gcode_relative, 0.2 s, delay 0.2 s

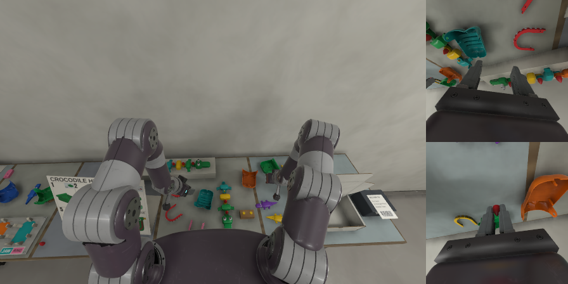R 445 -338 62, 41 -4 -91, 10 100 0, 15. L 385 112 132, 35 -24 -91, 57 82 1, 63. Base. Head -2 49. Camera 20 -5 892, 65 -2 -76, -4 -100 0

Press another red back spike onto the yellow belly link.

T1 G91 G1 X-5.7 Y45.2 Z6.3 A0.3 B0.0 C0.7 S0.0
T2 G91 G1 X0.2 Y0.4 Z-0.1
